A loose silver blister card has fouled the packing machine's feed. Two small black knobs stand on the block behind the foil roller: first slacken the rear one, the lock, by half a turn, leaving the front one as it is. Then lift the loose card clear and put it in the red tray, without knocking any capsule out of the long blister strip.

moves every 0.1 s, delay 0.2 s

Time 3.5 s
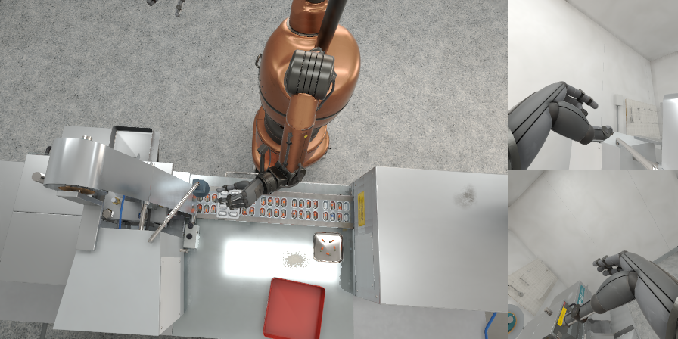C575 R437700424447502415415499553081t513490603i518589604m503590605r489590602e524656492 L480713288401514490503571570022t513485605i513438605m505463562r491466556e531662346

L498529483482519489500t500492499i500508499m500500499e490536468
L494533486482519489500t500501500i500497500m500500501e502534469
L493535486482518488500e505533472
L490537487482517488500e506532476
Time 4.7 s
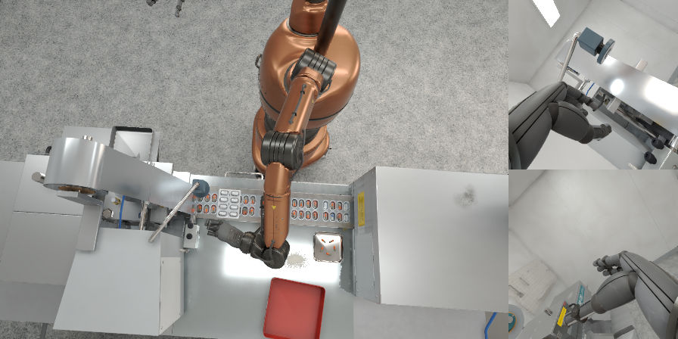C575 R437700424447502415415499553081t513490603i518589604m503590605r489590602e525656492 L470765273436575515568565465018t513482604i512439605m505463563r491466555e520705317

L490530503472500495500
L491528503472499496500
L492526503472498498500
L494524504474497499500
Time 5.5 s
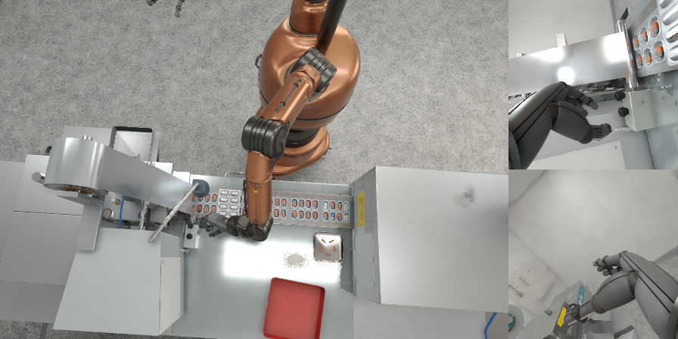C575 R437700424447502415415499553081t513490603i518589604m503590605r489590602e525656492 L463787273445572458573517434018t513482604i512439605m505463563r491466555e508700324

L492505498
L483510497501500501500
L478514496
L478516494501501501500
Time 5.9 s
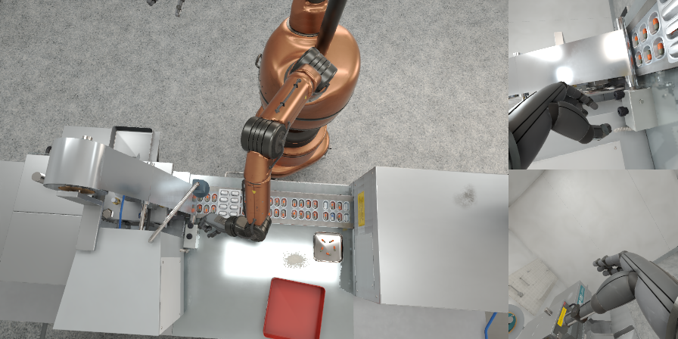C575 R437700424447502415415499553081t513490603i518589604m503590605r489590602e525656492 L461789272445572458573517434018t513482604i512439605m505463563r491466555e508701324

L480517495
L484517497
L487516498
L491515498500500501500
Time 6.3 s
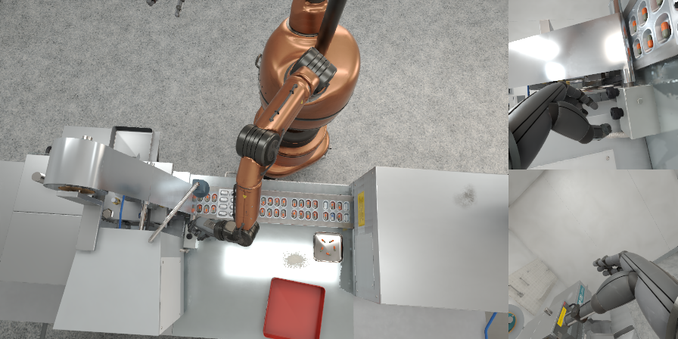C575 R437700424447502415415499553081t513490603i518589604m503590605r489590602e525656492 L452796270444572460572519433018t513482604i512439605m505463563r491466555e505711323

L494512498
L497509499
L499505500
hold
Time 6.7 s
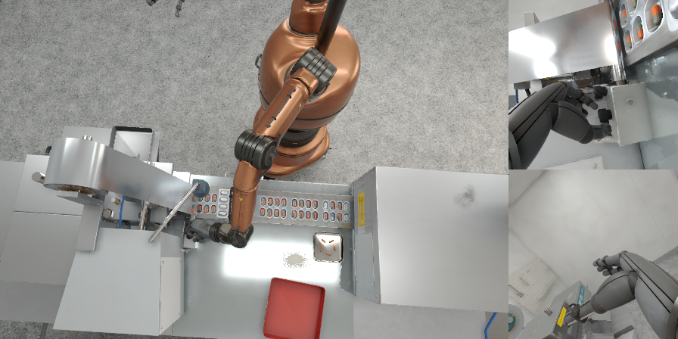C575 R437700424447502415415499553081t513490603i518589604m503590605r489590602e525656492 L448802269443572460572520433018t513482604i512439605m505463563r491466555e503719322

hold
L500499500
hold
hold
Lt500495500i500504500
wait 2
Lt500496500i500504500
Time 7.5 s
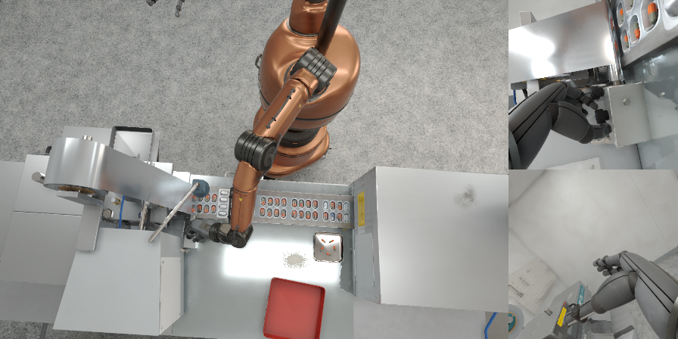C575 R437700424447502415415499553081t513490603i518589604m503590605r489590602e525656492 L448803269443572460572520433017t513481604i512440605m505463563r491466555e503720322

Lt500497500i500504500
Lt500497500i500504500
Lt500501500i501500500
Lt501486496i502514496m500500498r500500499
Lt503472488i505527488m500500497r500500498
Lt505463480i507535480r500500497
L500499500500496500500t505465481m500500497
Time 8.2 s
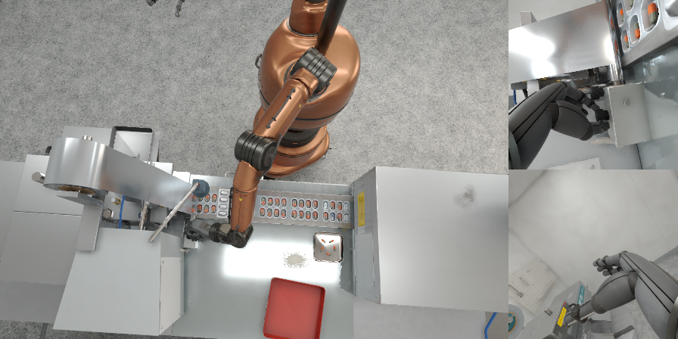C575 R437700424447502415415499553081t513490603i518589604m503590605r489590602e525656492 L448803269443572460572520433009t513476604i513445605m505463562r491466555e503720322

L499499501500488500500t506465481i508534480m500500497r500500498
L498498501500483500500i507535480r500500498
L497498501500482500500m500500497r500500498
R500500500 L497498500500482500500t506467483i506531483r500500498
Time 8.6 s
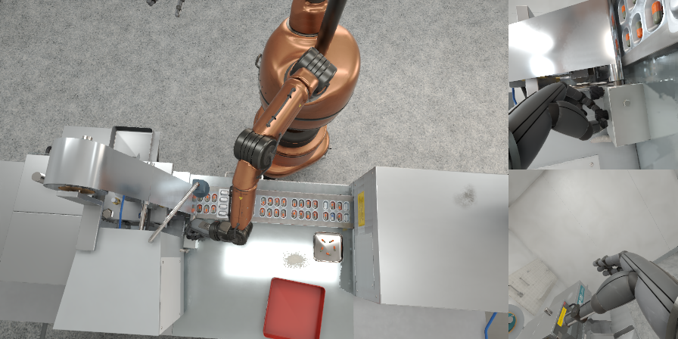C575 R437700424447502415415499553081t513490603i518589604m503590605r489590602e525656492 L448803270447572455577519439005t512473604i513447605m505463559r491466552e502717323

L497498500500482500500t507464480i506533481m500500497r500499498
L497499500500482500500i506532481r500499498
L497499500500482500500t507463479m500500498r500499498
L498499499500481500500m500499498
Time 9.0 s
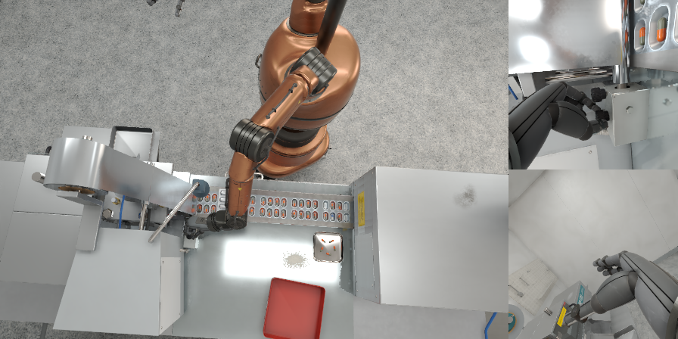C575 R437700424447502415415499553081t513490603i518589604m503590605r489590602e525656493 L447803270461572443591519462006t512474604i514448605m505463556r491466550e500710326

L498499499500481500500
L498499499500482500500t508463479r500499499
L498499499500482500500
L498499499500482500500
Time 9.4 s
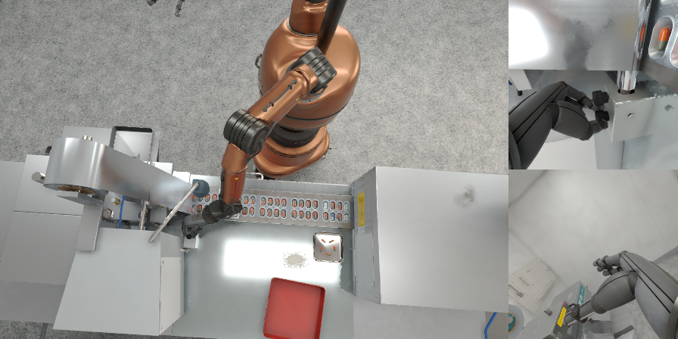C575 R437700424447502415415499553081t513490603i518589604m503590605r489590602e525656493 L447803270478572434598518488006t511474604i514448605m506462553r491465548e496707331

L498500499500481500500
L499500499500485500500
hold
Lt508466482i506529484
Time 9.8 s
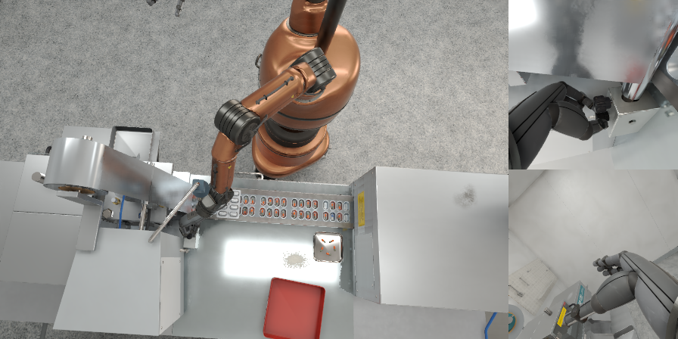C575 R437700424447502415415499553081t513490603i518589604m503590605r489590602e525656493 L447803270497572431597518515006t512474604i514448605m506462553r491464547e490706337

Lt507469485i504526487
Lt508466482i506529484
Lt508465482
L500500500t503483495i502515495
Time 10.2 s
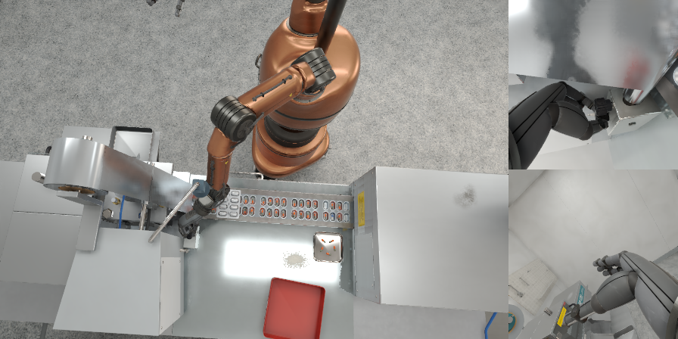C575 R437700424447502415415499553081t513490603i518589604m503590605r489590602e525656493 L447803270501572431596518521006t512474604i513448605m506462553r491464547e488706339

Lt500501500i500499500
L500500499500505501500t500502500i500497500
L501500499499513501500t500504500i499496500
L502499499499517500500t500507499i499493500m500501503r500501503
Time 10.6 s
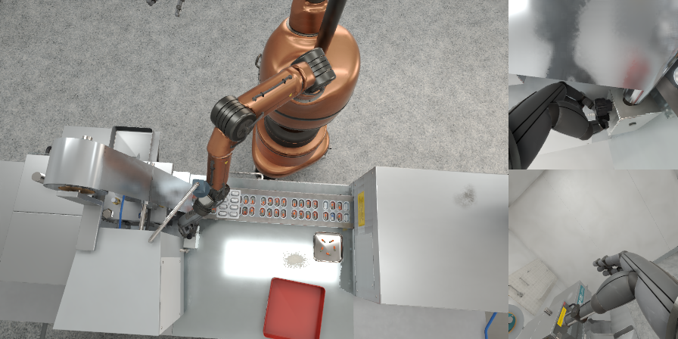C575 R437700424447502415415499553081t513490603i518589604m503590605r489590602e525656493 L446803270501572431596518521008t512475605i514447605m506462553r491464547e488706339

L502499499500518500500t500506499i499493500m500501506r500502505
L502499499500518500500t501503500i500497500m500501507r500502506
L502500500500518500500t501500500r500501505
L502500499500518500500m500500504r500500504
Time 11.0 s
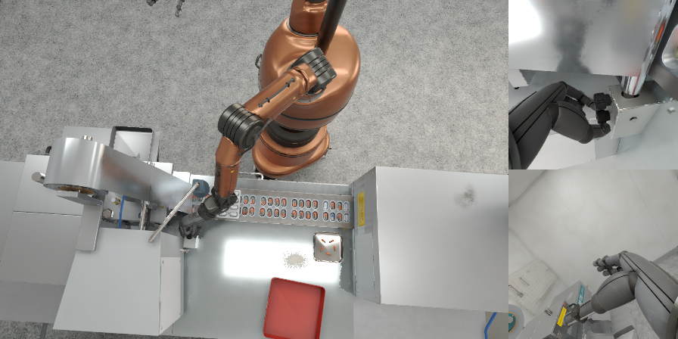C575 R437700424447502415415499553081t513490603i518589604m503590605r489590602e525656493 L447803269485572432598519498017t512482604i513441605m506463555r491465549e494706333

L503500499500518500500
L503500499500518500500
L502499499500518500500
L502499499500518500500m500500501
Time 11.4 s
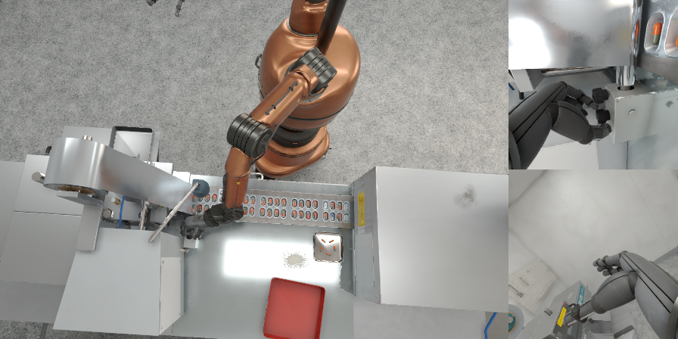C575 R437700424447502415415499553081t513490603i518589604m503590605r489590602e525656493 L447803269468572438594518472017t513482604i513440605m506464561r491466555e499708327

L502500499500518500500
L502500499500518500500
L502499498500518500500
L502500499500512500500
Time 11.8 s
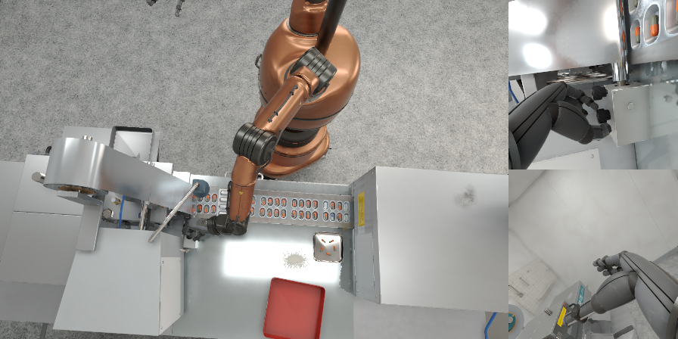C575 R437700424447502415415499553081t513490603i518589604m503590605r489590602e525656493 L447803269452572450583519447017t513482604i513440605m506464562r491466555e503714323

L501500500500505500500
hold
hold
Lt500499500
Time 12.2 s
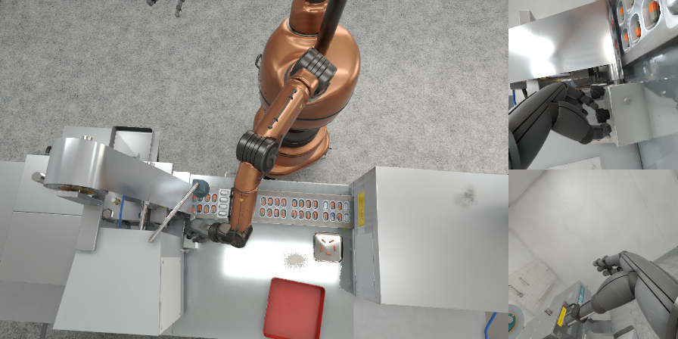C575 R437700424447502415415499553081t513490603i518589604m503590605r489590602e525656493 L447803269443572459572519433017t513482604i513440605m506464562r491466555e504719321

Lt500496500i500503500
hold
Li500503500
Lt500497500i500503500
Li500503500
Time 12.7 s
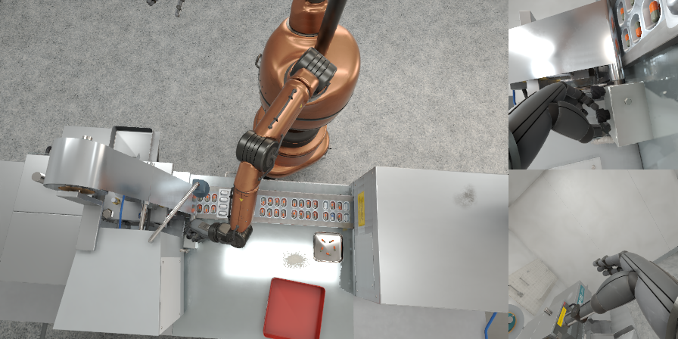C575 R437700424447502415415499553081t513490603i518589604m503590605r489590602e525656493 L447803269443572459572519433014t513479604i513442605m506464562r491466555e504719321

Lt500497500i500503500
Lt500497500i500503500
Lt501493498i501508498m500500499
Lt502478492i503522491m500500498r500500498
Lt504466483i506533482m500500497
L500500501500494500500t504465482i507533481m500500497r500500497
L499500502500487501500t505465482i508534480m500500497
L499499502501483501500t505466482m500500497r500500498
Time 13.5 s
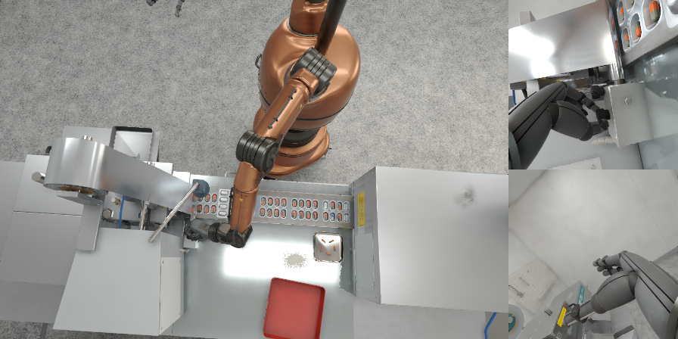C575 R437700424447502415415499553081t513490603i518589604m503590605r489590602e525656493 L447803269444572459572519433006t513474603i513447605m506464561r491466554e504719321

L499500502501482500500t506465481r500500498
L499500501500482500500i507533481m500500497r500500498
L499500501500482500500
L498500501500482500500m500500497r500499498
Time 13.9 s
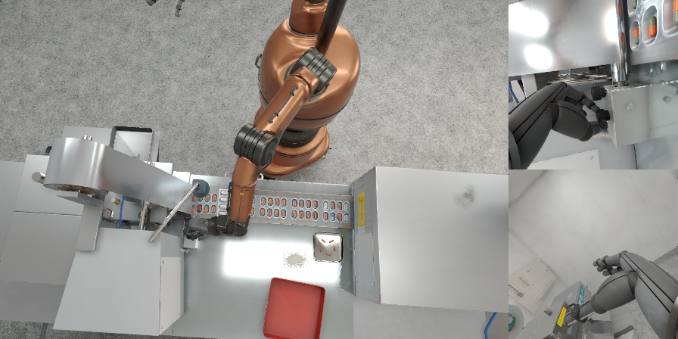C575 R437700424447502415415499553081t513490603i518589604m503590605r489590602e525656493 L447803270454572448585519452006t511474604i513448604m506464557r491466551e503713324

L498500501500482500500
L498500501500483500500
L498500501501483500500t508464481m500499499r500499498
L498500501501482500500
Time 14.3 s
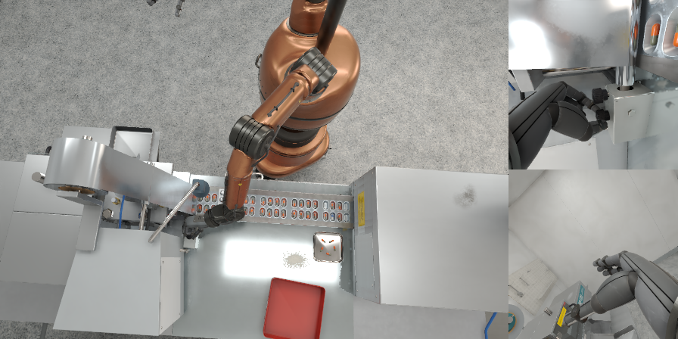C575 R437700424447502415415499553081t513490603i518589604m503590605r489590602e525656493 L447803270470572437595519477006t511474604i513448604m506463554r491465549e500708327

L498500501500482500500
L498501501500482500500
L498501501500482500500
L499501501500488500500
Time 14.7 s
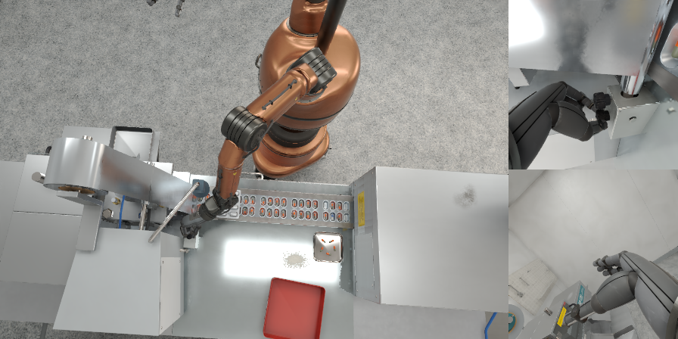C575 R437700424447502415415499553081t513490603i518589604m503590605r489590602e525656493 L447803270488572431598519503006t511474604i513448604m506463553r491464547e494706333

L500501501500495500500
hold
hold
L500501500t506475490i504523490
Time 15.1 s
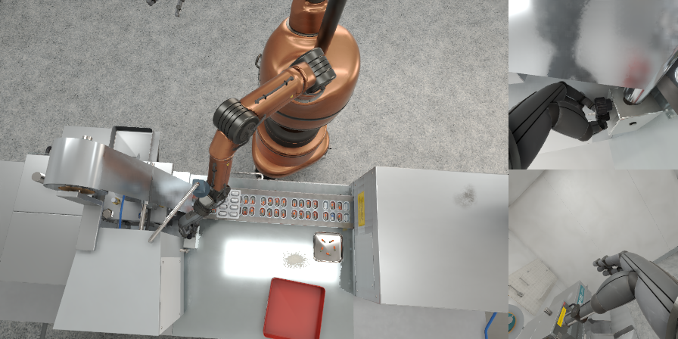C575 R437700424447502415415499553081t513490603i518589604m503590605r489590602e525656493 L447803270501572430596519521006t510474604i513448604m506463553r491464547e490706338

L500501500500501500500t502494498i501506498
L501500500500508500500t500502500i500499500
L502500499500515499500t500503500i500497500
L502500499500518500500t500507500i500495500m500500501r500500501
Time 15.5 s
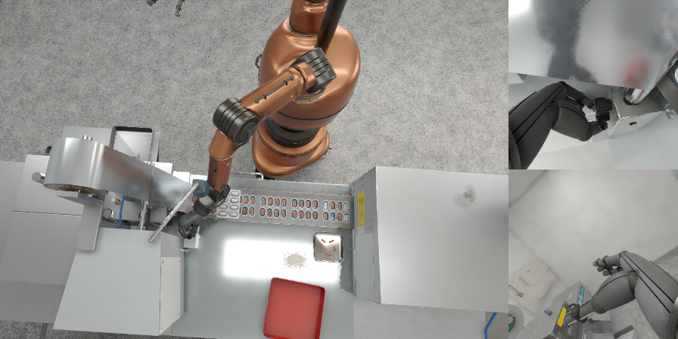C575 R437700424447502415415499553081t513490603i518589604m503590605r489590602e525656493 L446803270500572430596519519008t510475604i513447605m506463553r491464547e490706338

L502500499500518500500t501507500i500493500m500501505r500501504
L502499499500518500500t502505500i500495500m500500505r500502505
L502499499500518501500t502501500i500499500m500500505r500502506
L503499499500518501500m499500505
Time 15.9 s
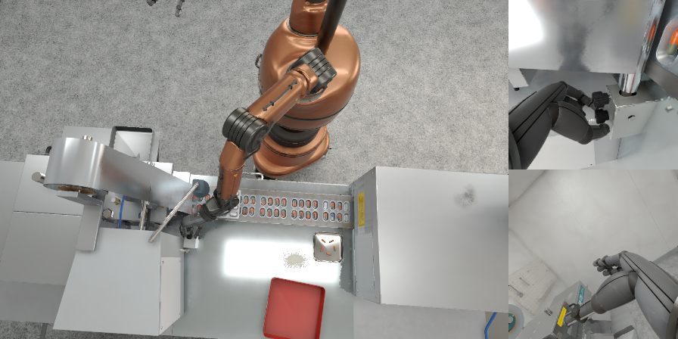C575 R437700424447502415415499553081t513490603i518589604m503590605r489590602e525656493 L447803270482572433598518493017t511482604i513441605m506463556r491465549e496706331

L502499499500518500500t501499501r500500503
L502499499500518500500
L502500500500518500500
L502500499500518500500m500500501
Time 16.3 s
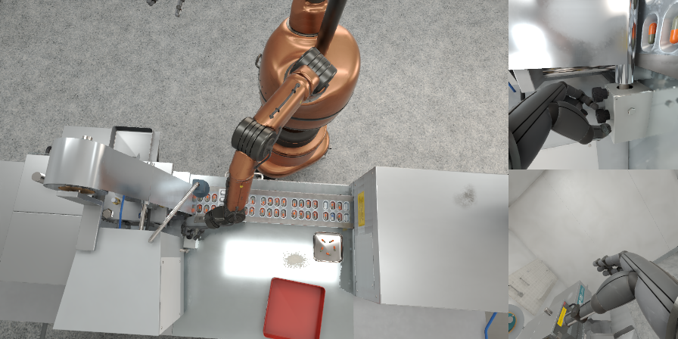C575 R437700424447502415415499553081t513490603i518589604m503590605r489590602e525656493 L447803269466572439594519470017t512482604i513441605m505463561r491467554e502708326

L502500499500518500500
L502500499499518500500
L502500499499517500500
L501500500500510500500
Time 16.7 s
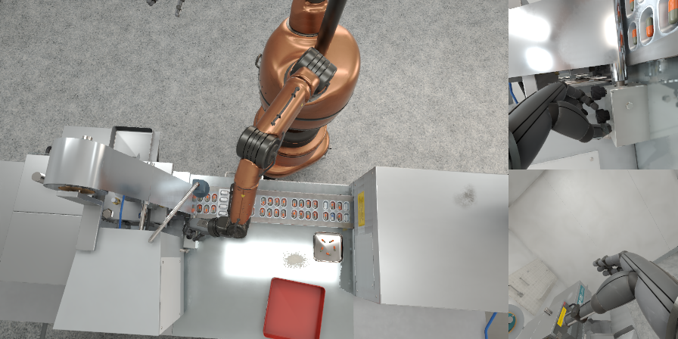C575 R437700424447502415415499553081t513490603i518589604m503590605r489590602e525656493 L447803270449572453580519443017t513482605i513441605m505464562r491466555e504714322

hold
hold
L501499500500500500500
hold
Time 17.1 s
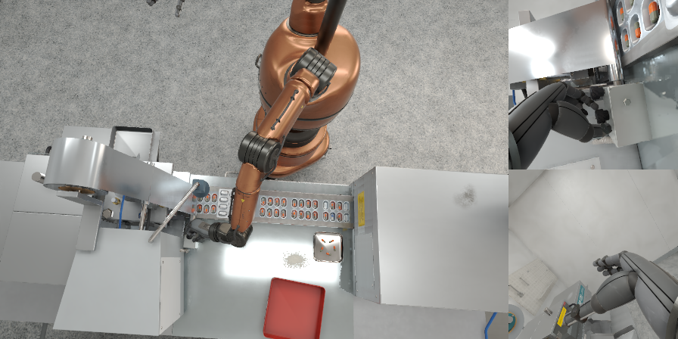C575 R437700424447502415415499553081t513490603i518589604m503590605r489590602e525656493 L447803269444572459572519434017t513482605i513441605m505464562r491466555e506719320

Lt500494500i500503501
hold
Lt500494499i500504500
Lt500495500i500506500
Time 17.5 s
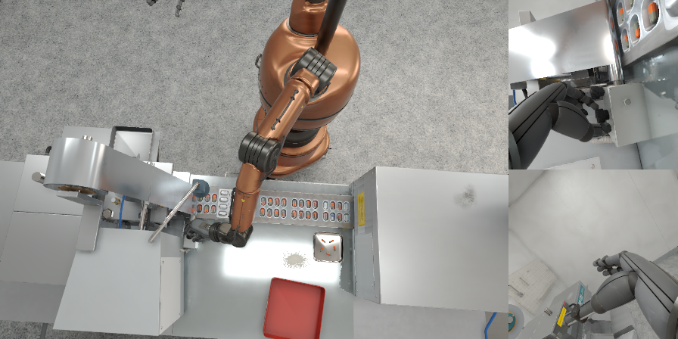C575 R437700424447502415415499553081t513490603i518589604m503590605r489590602e525656493 L448803269444572459572519434014t513479605i513441605m505464562r491466555e506719320

Lt500495500i500506500
Lt500500499i500501500
Lt501486495i502515495m500500499r500500499
Lt503472487i505528486m500500497r500500498
L500500500t505463480i507536479
Li507534479m500500497r500500498
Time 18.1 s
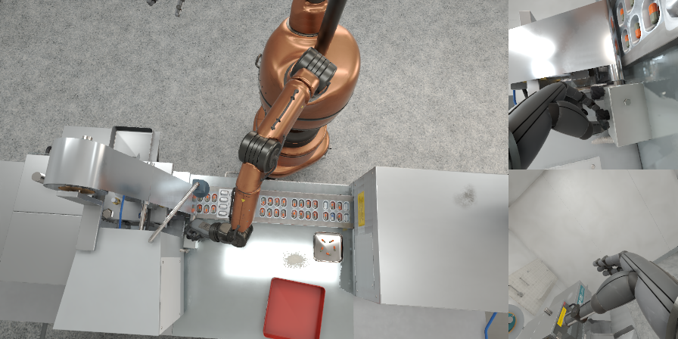C575 R437700424447502415415499553081t513490603i518589604m503590605r489590602e525656493 L447803269444572459572519434007t513475604i513446606m505463562r491466555e506719320

L500499500500496500500t506464480i507535479m500500497r500500498
L499499501500489500500r500500498
L498499501500485500500m500500497r500500498
L498499501501483500500
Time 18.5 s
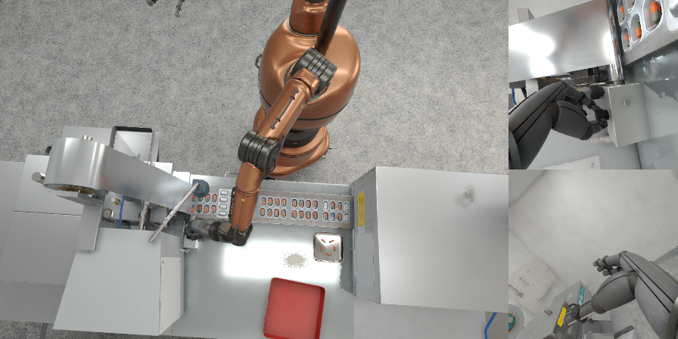C575 R437700424447502415415499553081t513490603i518589604m503590605r489590602e525656493 L447803269446572456575519437005t512473604i513447605m505463558r491466552e505718321

L498499501501482501500m500500498r500500498
L497499501500482501500m500500498r500499498
L497499501500482500500
L497499501500482500500
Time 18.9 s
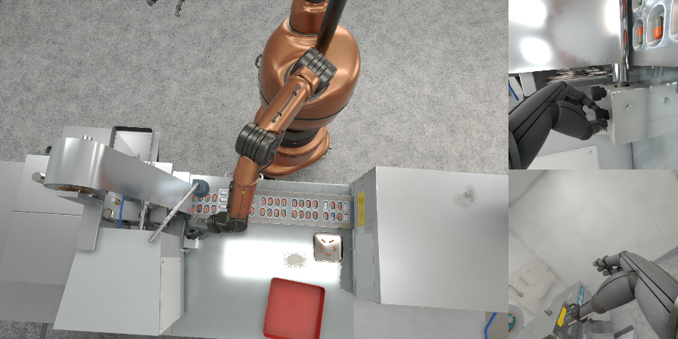C575 R437700424447502415415499553081t513490603i518589604m503590605r489590602e525656493 L447803270459572444589520459005t512473604i514447605m505463555r491466550e504711323

L497499500500483500500m500499498r500499498
L497499500500483500500
L497499500500482500500
L497499500500482501500
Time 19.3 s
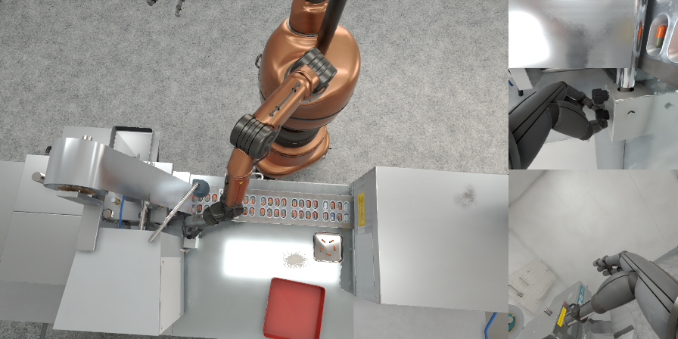C575 R437700424447502415415499553081t513490603i518589604m503590605r489590602e525656493 L447803270476572435597519484006t512473604i514447605m505463553r491465548e501707327

L497500499500482501500
L497500499500482500500
L497500499500486500500
L498500499
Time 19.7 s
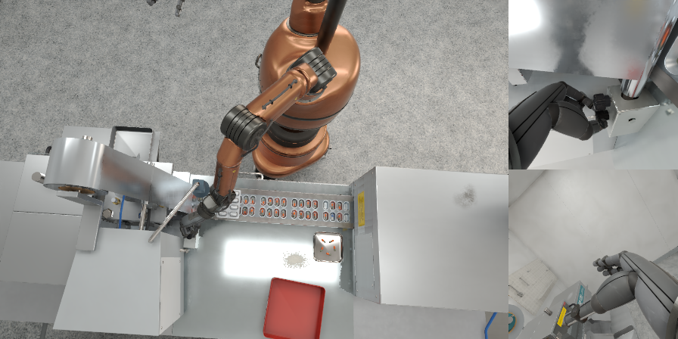C575 R437700424447502415415499553081t513490603i518589604m503590605r489590602e525656493 L447803270494572431597519512006t511473604i514447605m505462553r491464547e495705332

Lt508464480r500499500
hold
hold
hold
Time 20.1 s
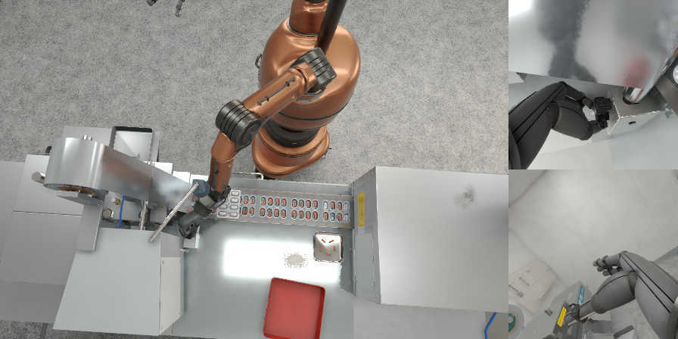C575 R437700424447502415415499553081t513490603i518589604m503590605r489590602e525656493 L447803270500572431596519520006t512473604i514447605m505462553r491464547e491705336

Lt506470486i505529485
L500500500500501500500t502488496i501512496
L501500499499507500500t500501500i500499500
L502500499499514500500t500503500i500497500
L502500499500518500500t500504500i501495500
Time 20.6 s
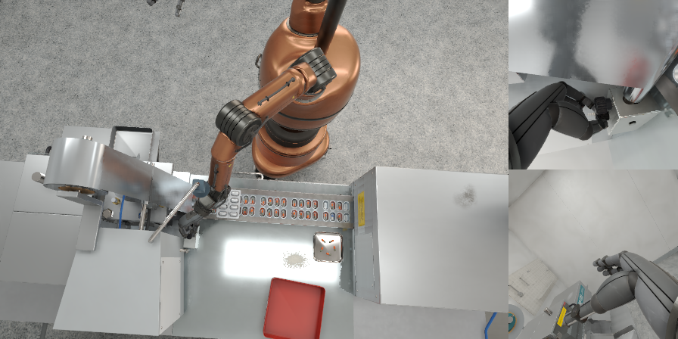C575 R437700424447502415415499553081t513490603i518589604m503590605r489590602e525656493 L447803270499572431596519518007t512474604i513447605m505462553r491464547e491705336

L502500498500519500500t500507500i500494500m500501504r500502503
L502499499500518501500t501507500m500502506r500501504
L502499499500518501500t501504500i499499500m500501507r500501504
L502500500500518500500t501500500m500500505r500501505
